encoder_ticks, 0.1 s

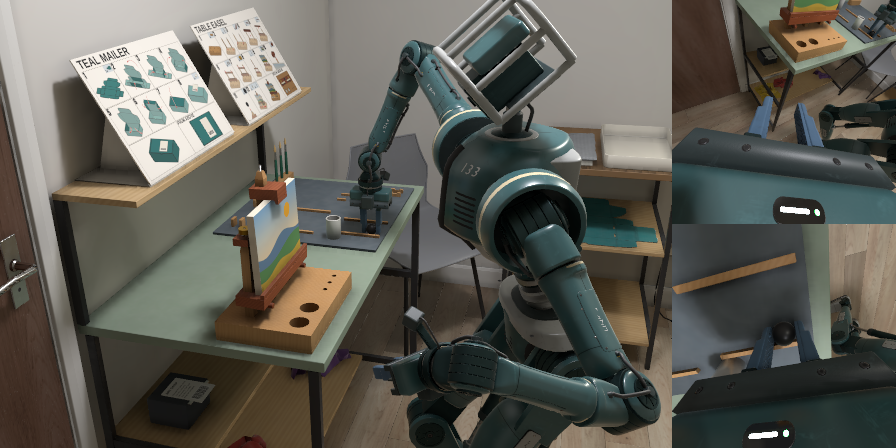R joints -21 126 -42 111 -54 24 100, 248 -532 24, -1 -1 -100, -93 36 1, 29. L joints -27 40 50 120 -70 90 122, 312 357 167, 44 -76 -48, -87 -50 -1, 32. Torso joints 371. Base. Camera 441 1317 835, -5 -92 -39, -100 6 -3
1806,3486,1571,3308,1431,2322,3190,29,1746,2503,2615,3409,1255,3068,3440,32,371,0,0,2048

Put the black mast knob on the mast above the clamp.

1812,3487,1568,3309,1434,2326,3187,0,1746,2503,2615,3409,1255,3068,3440,32,372,0,0,2048
